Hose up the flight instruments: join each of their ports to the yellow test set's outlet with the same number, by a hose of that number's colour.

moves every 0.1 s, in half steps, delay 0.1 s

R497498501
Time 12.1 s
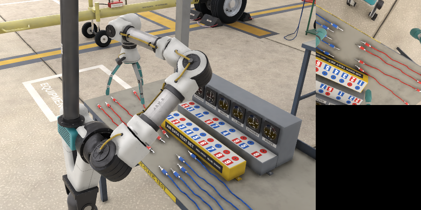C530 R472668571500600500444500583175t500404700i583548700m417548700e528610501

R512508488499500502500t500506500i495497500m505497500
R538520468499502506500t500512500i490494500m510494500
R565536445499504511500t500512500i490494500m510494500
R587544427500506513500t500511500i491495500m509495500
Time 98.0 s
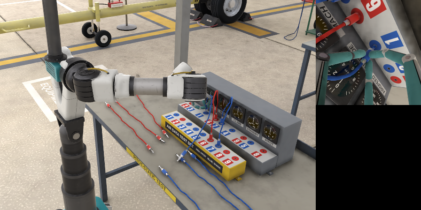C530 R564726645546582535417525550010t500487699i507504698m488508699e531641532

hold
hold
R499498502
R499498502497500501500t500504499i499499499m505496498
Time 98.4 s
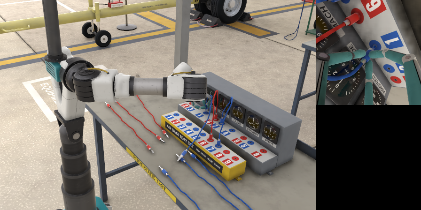C530 R564726645546582535417525550010t500487699i507504698m488508699e531641532

R503496504493500505500t500499500i504502501m501498500
R507494508488500512500t500497500i507504501m498500500
R510494512481500515500t500497500i507504501m497500500
R511494514480500517500t500498500
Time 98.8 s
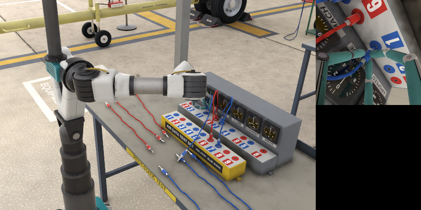C530 R564726645543584532416524549015t500485699i510506699m488508700e531640534

hold
R500496504492500507500
R497496501
hold
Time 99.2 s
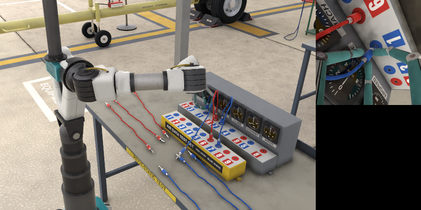C530 R565726646537590525415522547021t500483699i514508699m485508699e531636540

hold
Rt500501500
R500496500t500505500i497498500m504498500
R504496502
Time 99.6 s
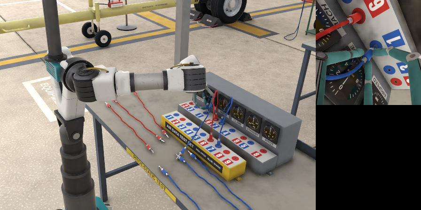C530 R565726646536590524414522547020t500484699i514508699m485508699e531636540

Rt500505500i497498500m504498500
R504498502t500501500i500500501m501499500
Rt500505498i494497498m507496497
R499498502t500510496i488493495m512493495
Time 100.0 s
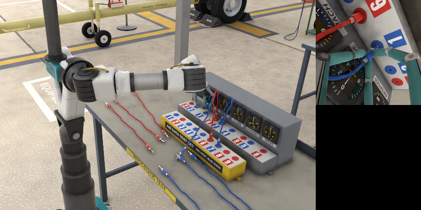C530 R566726646536590524414522547015t500487700i513508700m488507700e531636540

Rm512492495
Rt500510497i487492495m513492495
R497496501t500509497
R493496501
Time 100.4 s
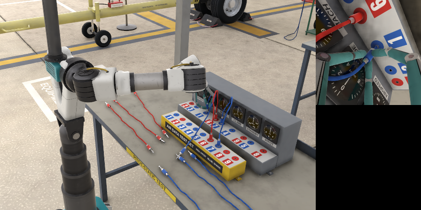C530 R566726646536590524414522547013t500489699i512507699m489507699e531636541

R491498500
hold
hold
hold
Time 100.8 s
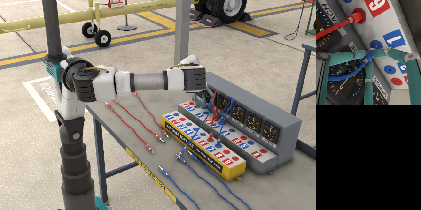C530 R566726646536590524414522547012t500489699i512506699m489507699e531636540

hold
R494500499t500515494i480489492m520488491
R494502499t500522491i472484487m528483486
R494506499t500522491i471484487m529482486e500500500
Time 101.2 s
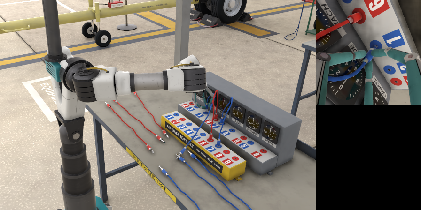C530 R565726646536590524415522547011t500489698i511506699m490507699e531636540

R496512500t500522491i471484486e500502500
R497516501
R497520501
R499522502
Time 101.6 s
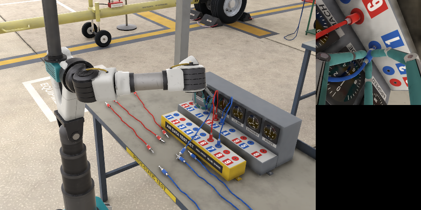C530 R565727646537590525415522547010t500490698i510506698m489506699e531636541

R499524502
R499516502
hold
hold
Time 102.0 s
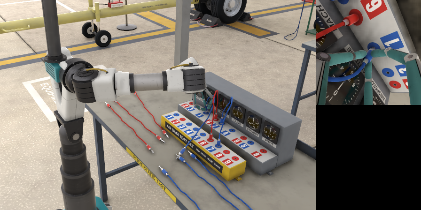C530 R565728646537590525415522547010t500490698i510506698m489506699e531637541

hold
R499518502t500524490i470483485m532482484
R499526502t500525489i469482484m534481482
R499534502t500526489i468481484
R501540503
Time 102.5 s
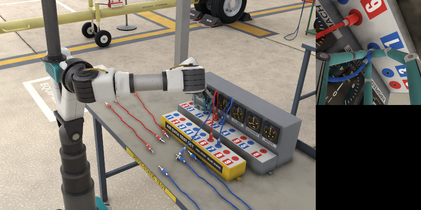C530 R565729646537590525415522547010t500489698i510506698m489505699e531637541

R501546503
R503548504
R503542504
R501524503
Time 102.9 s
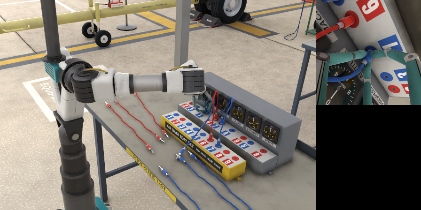C530 R565732646536590524415522547010t500489698i509506696m488504699e531639542

R500514504
R501504503
R501502503
R498502504
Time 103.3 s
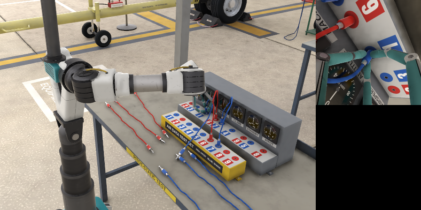C530 R565732646536590524415522547010t500489698i509506697m488504699e531639541

R498502504
hold
hold
R499498502t500523490i473484487m532484484
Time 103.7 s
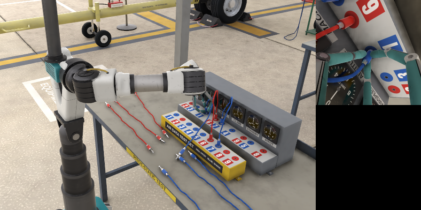C530 R565732646536590524414521547010t500489698i509506697m488504699e531639541

R497494501t500511496i486491495m518492493
R489482495501500498500t500496500i502501501m501502499
R479472488502500496500t500491501i508504502m495505500
R458464472t500491501i509505502m494506500e499478462
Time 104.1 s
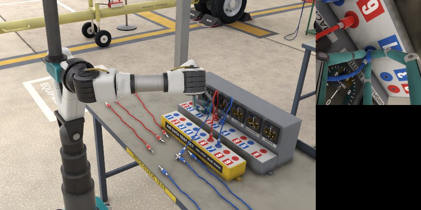C530 R565731646536590524414522547014t500487698i510506698m487506699e531639541

R436464457502500496500t500492502i508504502
R419456447502500496500t500495501i503501500m498501500
R411448440
R409424441501500498500t500501500i499499500m501499500
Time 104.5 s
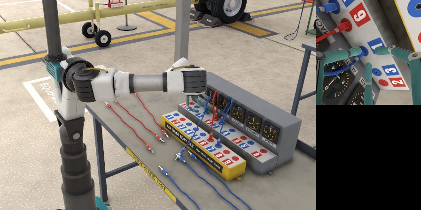C530 R555725639538589525415523547030t500477700i518510699m482511699e531635534

R407406440t500503499
R405402435496500503500e485446435
R400410426491500509500t500502500e482444442
R399440416475498528500e482442460
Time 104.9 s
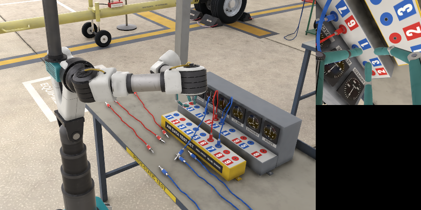C530 R540711629538589526415523547027t500480699i517510700m483510699e529630523

R400472408455498549500
R417508412441496569500
R436532422432494583500
R464548438428494591500
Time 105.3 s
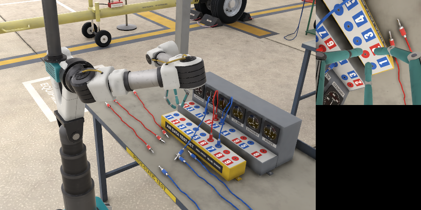C530 R522709610507600499409507542027t500480700i517510700m483510699e527621522

R484558447432494591500
R499576448452490570500e517562573
R510590440474486543500e511560523
R515594434492486521500
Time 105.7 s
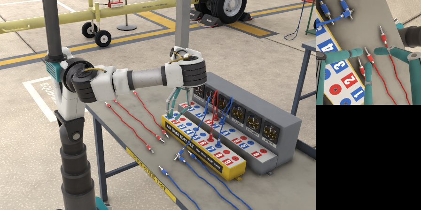C530 R518718601468590470410481540027t500480700i517510700m483510699e529626533

R517584439501488507500
R511558461503492504500
hold
R500508496
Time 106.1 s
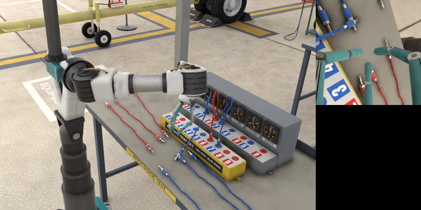C530 R521731591464588468409475534027t500480700i517510700m483510699e530634531

hold
hold
R508508470503504495500
R519518438507508490500
R531530406511512487500e484506385
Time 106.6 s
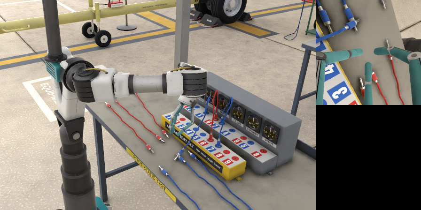C530 R521732591465588468409476534027t500480700i517510700m483510699e530635529

R536538395512514486500
R530548421509512487500
R520556456
R509554487
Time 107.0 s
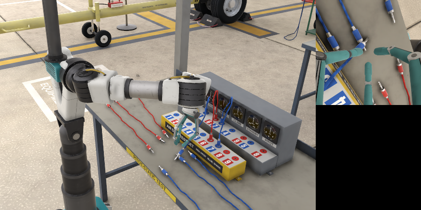C530 R527738576469592476410480539027t500480700i517510700m483510699e527637511

R506544501
R503528504501500498500
hold
hold
